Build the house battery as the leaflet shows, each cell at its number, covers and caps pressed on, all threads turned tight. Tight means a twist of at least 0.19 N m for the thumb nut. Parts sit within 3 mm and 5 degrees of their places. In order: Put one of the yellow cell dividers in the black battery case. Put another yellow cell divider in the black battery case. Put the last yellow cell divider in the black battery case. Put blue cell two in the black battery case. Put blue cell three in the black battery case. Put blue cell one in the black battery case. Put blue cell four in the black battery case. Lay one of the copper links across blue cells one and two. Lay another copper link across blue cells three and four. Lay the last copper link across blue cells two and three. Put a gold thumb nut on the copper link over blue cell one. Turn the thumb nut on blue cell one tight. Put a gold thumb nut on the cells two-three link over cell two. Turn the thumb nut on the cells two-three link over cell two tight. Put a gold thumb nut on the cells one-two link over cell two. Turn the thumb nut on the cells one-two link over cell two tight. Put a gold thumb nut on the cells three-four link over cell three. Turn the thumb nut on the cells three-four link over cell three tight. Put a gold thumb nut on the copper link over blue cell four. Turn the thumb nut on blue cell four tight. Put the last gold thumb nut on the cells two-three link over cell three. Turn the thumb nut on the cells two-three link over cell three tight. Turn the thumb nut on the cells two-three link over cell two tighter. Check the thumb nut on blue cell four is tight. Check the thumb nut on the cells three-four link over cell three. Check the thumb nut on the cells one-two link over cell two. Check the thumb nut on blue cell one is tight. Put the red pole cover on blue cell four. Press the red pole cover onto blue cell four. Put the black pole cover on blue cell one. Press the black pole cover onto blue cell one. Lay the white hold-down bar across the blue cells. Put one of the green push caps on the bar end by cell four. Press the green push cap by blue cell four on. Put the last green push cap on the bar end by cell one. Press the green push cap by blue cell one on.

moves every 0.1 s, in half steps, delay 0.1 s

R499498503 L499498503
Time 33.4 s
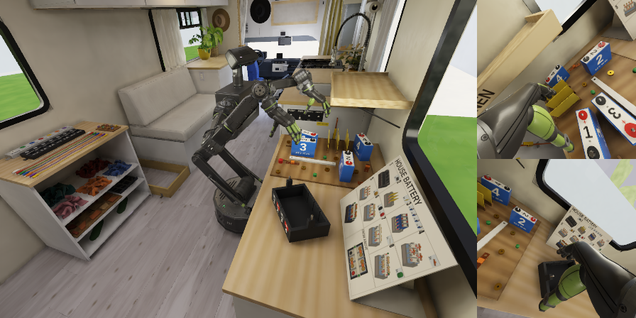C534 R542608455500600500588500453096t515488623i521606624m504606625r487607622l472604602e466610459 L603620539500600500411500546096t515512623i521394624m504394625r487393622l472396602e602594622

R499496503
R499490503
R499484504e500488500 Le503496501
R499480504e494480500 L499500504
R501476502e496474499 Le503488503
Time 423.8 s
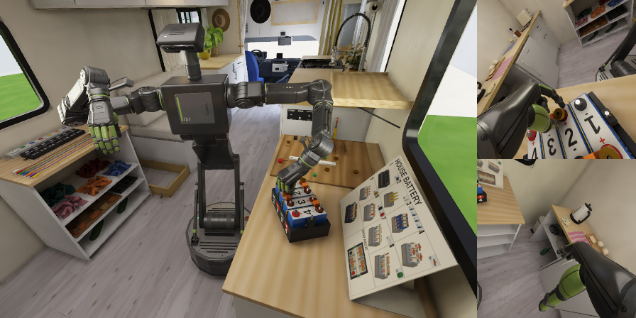C534 R388581417500600500531500405096t515488623i521606624m504606625r487607622l472604602e322572468 L540644411500600499599500517007t500468624i530437625m507455570r491459563l478460557e581570480

Lt514506500i487494500
Lt512503500i489498500
Lt507495499i494505499
Lt503486497i499514497
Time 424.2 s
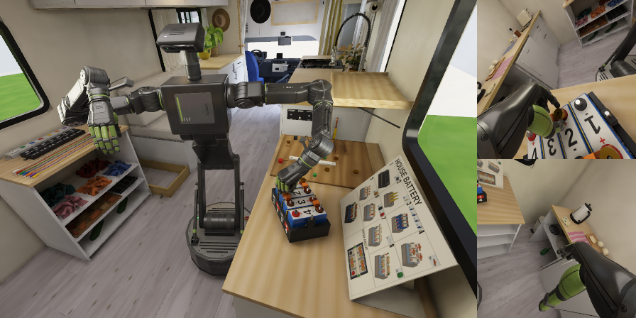C534 R388581418500600500531500405096t515488623i521606624m504606625r487607622l472604602e322572468 L540644411500600499599500517013t515472624i516433626m507455570r491459563l478460557e581570480

Lt502482495i502518495
Lt498483495i503518495
hold
Lt497483496
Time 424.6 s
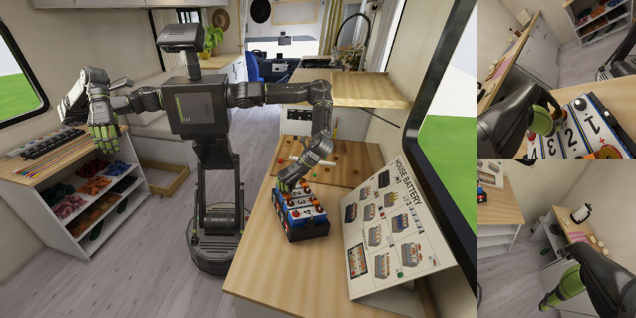C534 R388581418500600500531500405096t515488623i521606624m504606625r487607622l472604602e322572468 L540644412500600499599500517009t514469624i517436626m507455570r491459563l478460557e581570480

Lt498482495i503517494
Lt498481495
Lt499480495i503518494
hold
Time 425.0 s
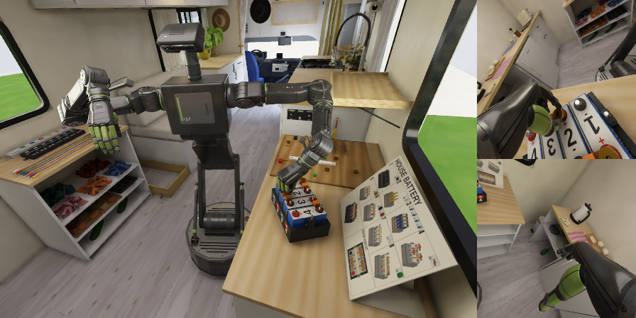C534 R388581418500600500531500405096t515488623i521606624m504606625r487607622l472604602e322572468 L540644412500600499599500517006t508468624i522438626m507455570r491459563l478460557e581570480

Lt502480496i500518495
Li498517495
Lt495497500i504502500
Lt493500499i505499499
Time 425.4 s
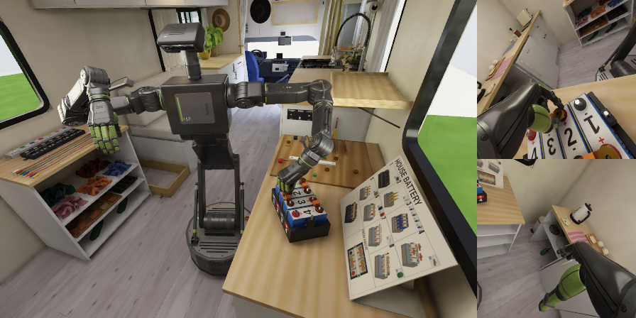C534 R388581418500600500531500405096t515488623i521606624m504606625r487607622l472604602e322572468 L540644412500600499599500517003t505466625i526441626m507455570r491459563l478460557e581570480

Li505497500
Lt499503499i500495500
Lt507506500i493493500
Lt512507500i487493500
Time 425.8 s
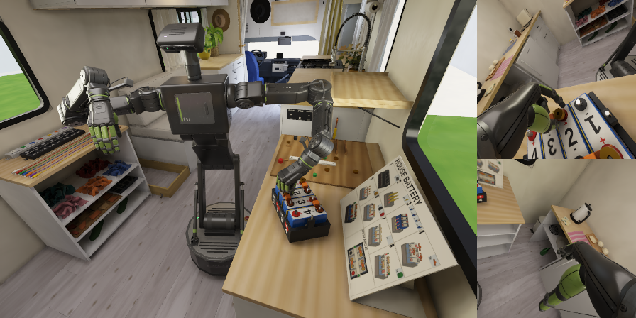C534 R388581417500600500531500405096t515488623i521606624m504606625r487607622l472604602e322572468 L540644411500600499599500517008t502469624i528436626m507455570r491459563l478460557e581570480

Lt513505500i487495500
L499498503t509499499i492502499
Lt505490498i498511498
Lt502483496i501517496
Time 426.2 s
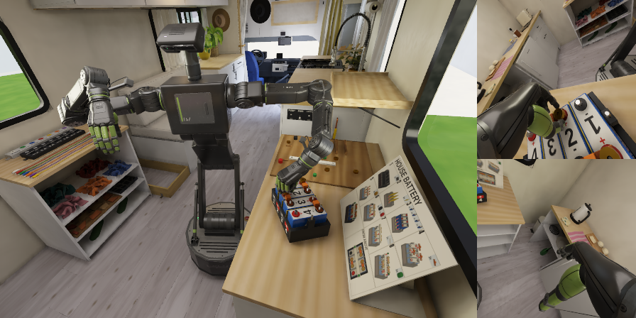C534 R388581418500600500531500405096t515488623i521606624m504606625r487607622l472604602e322572468 L540644411500600499599500517011t515471624i515435625m507455570r491459563l478460557e581570480

Lt498483496i502518496
Li503517495
Lt498483495
Lt498482495i504517494
Lt498481495i504517494
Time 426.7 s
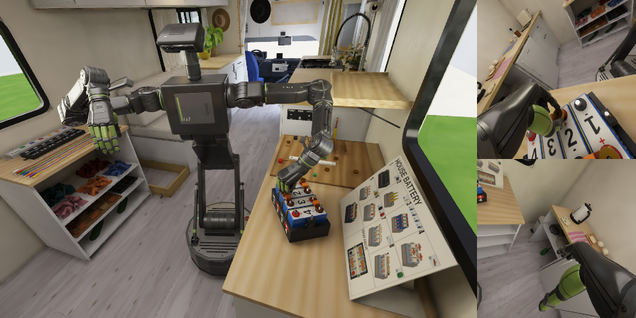C534 R388581418500600500531500405096t515488623i521606624m504606625r487607622l472604602e322572468 L540644412500600499599500517009t512470624i517436626m507455570r491459563l478460557e581570480

Lt498480495i504518494
hold
Lt500479496i501518495
Li499518495
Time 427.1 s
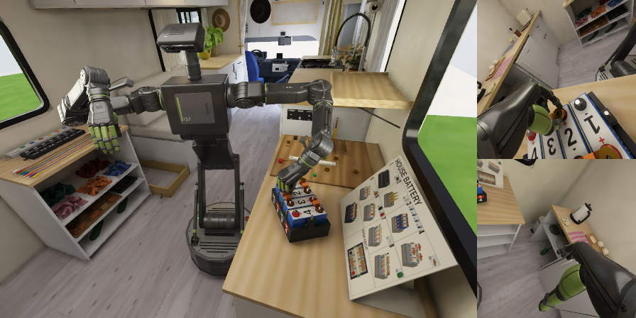C534 R388581418500600500531500405096t515488623i521606624m504606625r487607622l472604602e322572468 L540644412500600499599500517006t509468625i523439625m507455570r491459563l478460557e581570480

Lt493495499i504503500
Lt491498499i504500500
Lt491499498i505498499
Lt497501499i502496499
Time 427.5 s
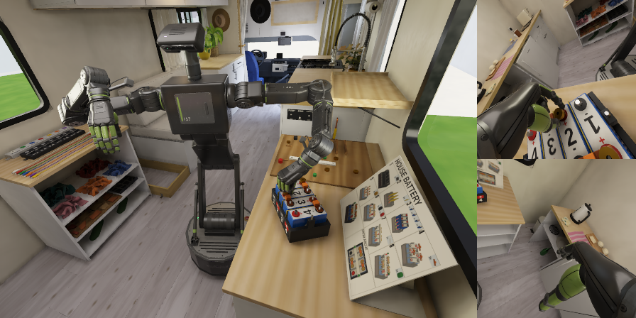C534 R388581418500600500531500405096t515488623i521606624m504606625r487607622l472604602e322572468 L540644412500600499599500517003t501466625i529441626m507455570r491459563l478460557e581570480

Lt504505500i496493500
Lt510507500i489492500
Lt513506500i486494500
Lt511502500i490499500
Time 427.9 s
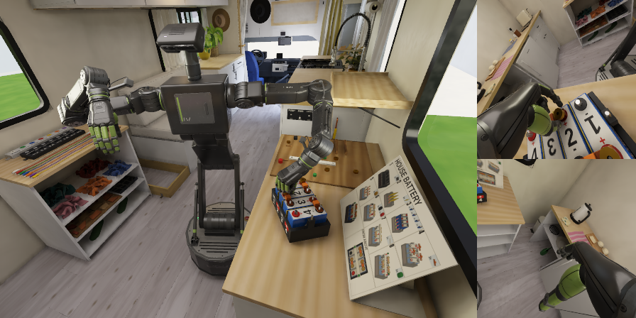C534 R388581418500600500531500405096t515488623i521606624m504606625r487607622l472604602e322572468 L540644411500600499599500517014t509472624i520432625m507455570r491459563l478460557e581570480

Lt506493498i496508499
Lt503485497i500516497
Lt502482496i502518496
Lt498484496i503517495
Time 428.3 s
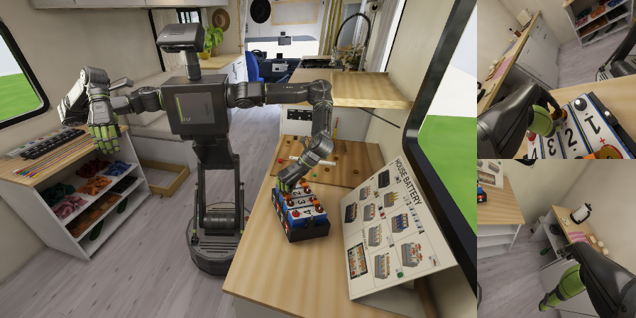C534 R388581417500600500531500405096t515488623i521606624m504606625r487607622l472604602e322572468 L540644411500600499599500517008t515469624i515436626m507455570r491459563l478460557e581570480

hold
Lt498484495
Lt498484495
Lt498483495i503517494
hold
Lt498482495
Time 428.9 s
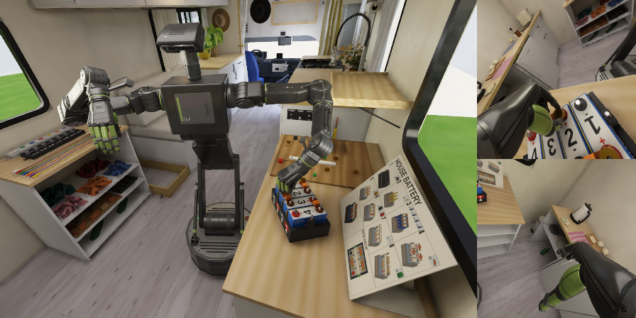C534 R388581418500600500531500405096t515488623i521606624m504606625r487607622l472604602e322572468 L540644411500600499599500517008t514469624i518436626m507455570r491459563l478460557e581570480

Li502518494
hold
Lt500487496i502512496
Lt495496499i502504499
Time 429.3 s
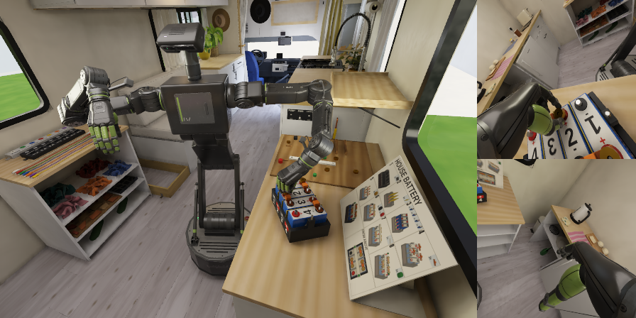C534 R388581417500600500531500405096t515488623i521606624m504606625r487607622l472604602e322572468 L540644411500600499599500517008t513468625i520436626m507455570r491459563l478460557e581570480

Lt492503500i503497500
Lt494504500
Lt499504500i498496500
Lt505503500i495497500
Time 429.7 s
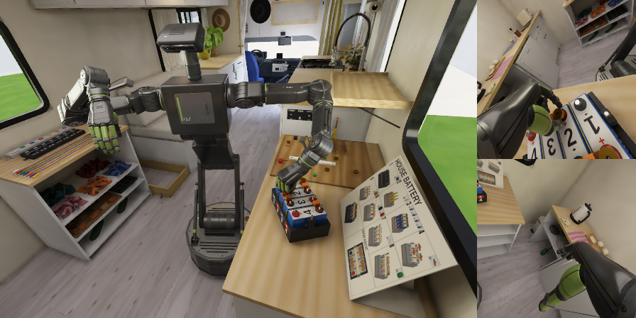C534 R388581418500600500531500405096t515488623i521606624m504606625r487607622l472604602e322572468 L540644412500600499599500517012t507471625i523434626m507455570r491459563l478460557e581570480

Lt508502500i493498500
Lt499500500i501500500
Lt499500500i501500500m500500502r500500501l500500501
Lt502501500i498500500m499501504r500500502l500500502
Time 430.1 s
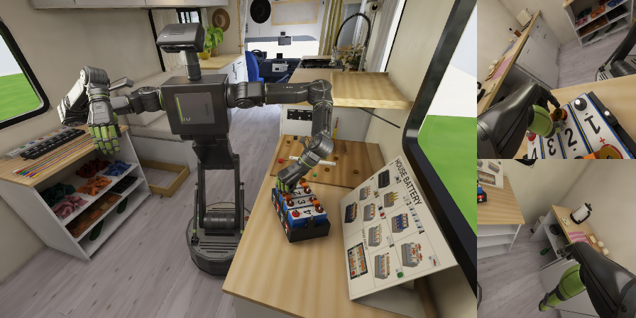C534 R388581417500600500531500405096t515488623i521606624m504606625r487607622l472604602e322572468 L540644411500600499599500517015t512474625i518432626m507455570r491459563l478460557e581570480

Lt505501500i495500500m499501504
Lt504505500i496496500r499500502
hold
Ll501501501
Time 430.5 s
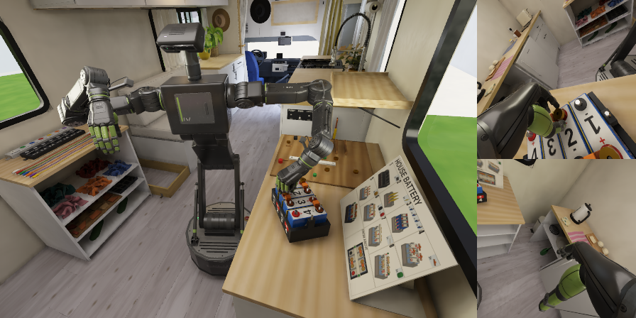C534 R388581418500600500531500405096t515488623i521606624m504606625r487607622l472604602e322572468 L540644411500600499599500517016t514475625i516431626m506457574r490459565l478460559e581570480

hold
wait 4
L499496503
L499490503
L499472503
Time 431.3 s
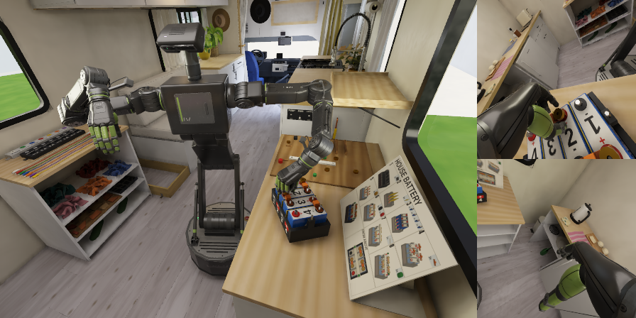C534 R388581417500600500531500405096t515488623i521606624m504606625r487607622l472604602e322572468 L540643412500600499599500517021t515478625i515428626m506456574r490460566l479461560e581570481

L499442503
L499432503
L501458502
hold
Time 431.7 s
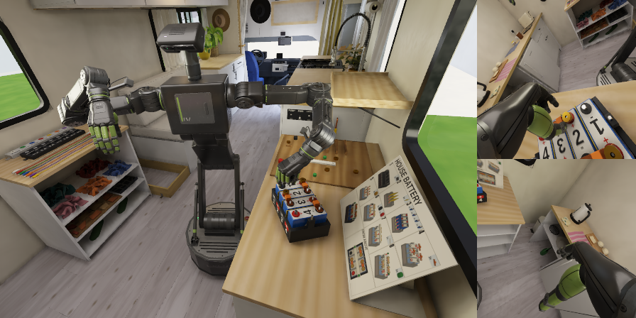C534 R388581418500600500531500405096t515488623i521606624m504606625r487607622l472604602e322572468 L540633411500600499599500517021t515478625i515428626m506456574r490460566l479461560e581573484

hold
hold
L499470503t500502500i500498500
L500442506
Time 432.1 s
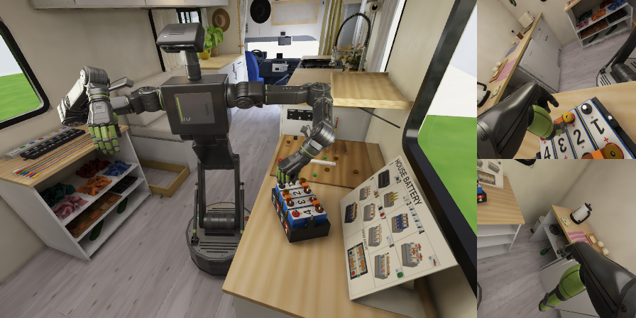C534 R388581417500600500531500405096t515488623i521606624m504606625r487607622l472604602e322572468 L540630411500600499599500517022t515479625i515428626m506456574r490460566l479461560e581574484

L516438520500494500500
L535454538500488500500
L554490555500484500500e490592559
L564526564502480499500
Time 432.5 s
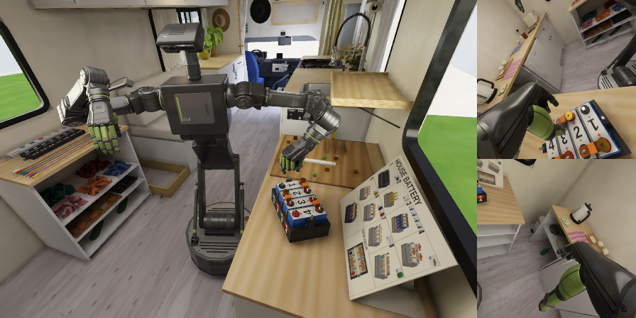C534 R388581418500600500531500405096t515488623i521606624m504606625r487607622l472604602e322572468 L546622418500600499597501525024t515480625i515426626m506456574r490460566l479461560e580589493

L567546567502478499500
L565550568502478499500
L565548568502478499500
L564548566502480499500e467540567
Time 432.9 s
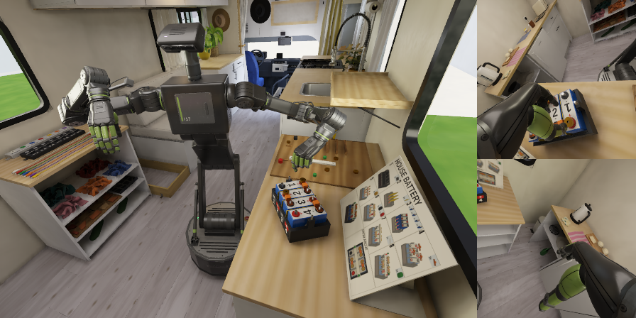C534 R388581418500600500531500405096t515488623i521606624m504606625r487607622l472604602e322572468 L561632433499600500591501541024t515480625i515426626m506456574r490460566l479461560e573606509

L564548566501480497500e468528565
L567548567501478497500e469524560
L566546565500478500500
L566546565500480500500
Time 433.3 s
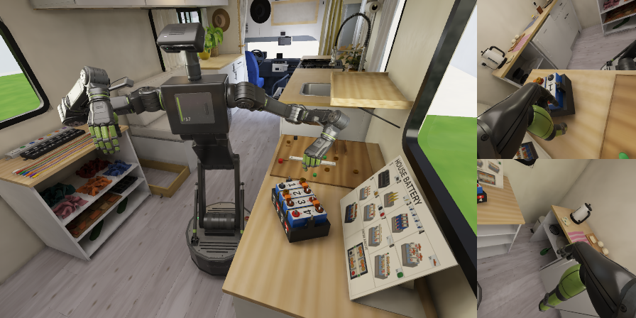C534 R388581418500600500531500405096t515488623i521606624m504606625r487607622l472604602e322572468 L575643448499600500584500555024t515480625i515426626m506456574r490460566l479461560e566612522

L564546566501480497500
L564548564501480497500
L566548563502478499500
L566546563502478499500
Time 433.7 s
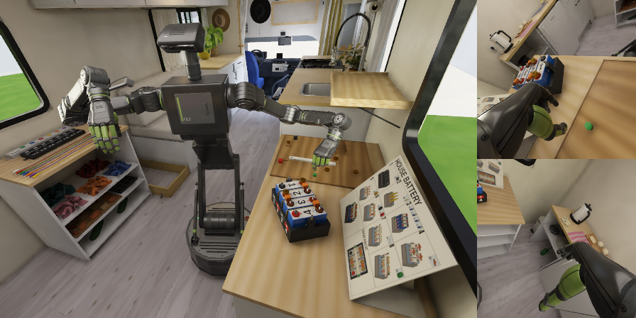C534 R388581418500600500531500405096t515488623i521606624m504606625r487607622l472604602e322572468 L590654463499600501574500568024t515480625i515426626m506456574r490460566l479461560e561614529

L566544563501480497500
L563544562499480498500
L553538553500482500500
L540530541502486499500
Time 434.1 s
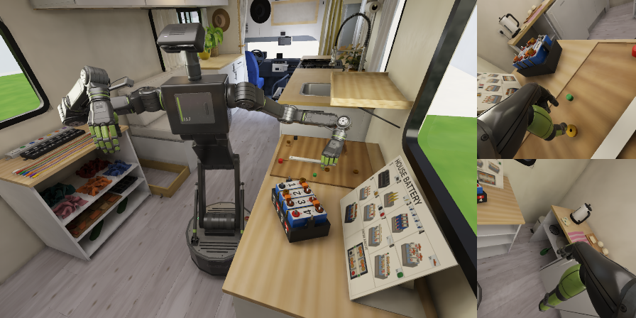C534 R388581418500600500531500405096t515488623i521606624m504606625r487607622l472604602e322572468 L603664477499600501563500578024t515480625i515426626m506456574r490460566l479461560e559615531

L523514522501492497500
hold
hold
hold
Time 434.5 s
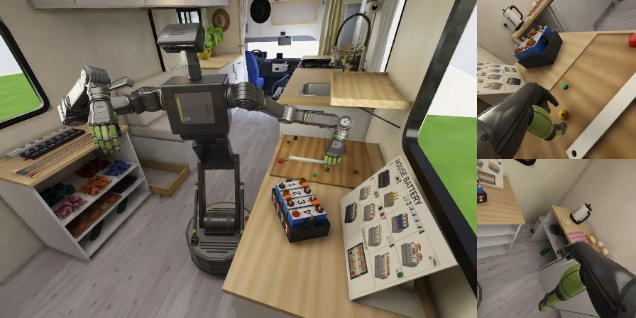C534 R388581418500600500531500405096t515488623i521606624m504606625r487607622l472604602e322572468 L606666480500600501560499580024t515480625i515426626m506456574r490460566l479461560e559615531

hold
hold
L499498498
L499498496
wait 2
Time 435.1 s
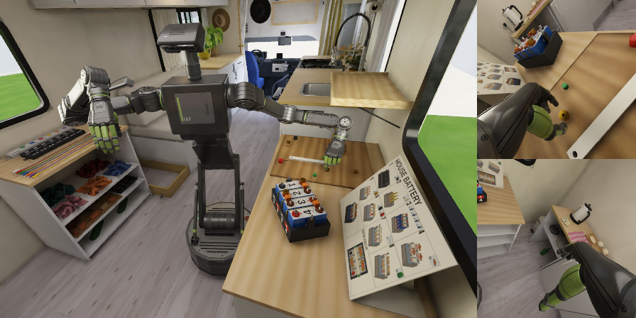C534 R388581418500600500531500405096t515488623i521606624m504606625r487607622l472604602e322572468 L606666479500600501560499580024t515480625i515426626m506456574r490460566l479461560e559615530

hold
L498510501
L499520503
L499520503
L498514501
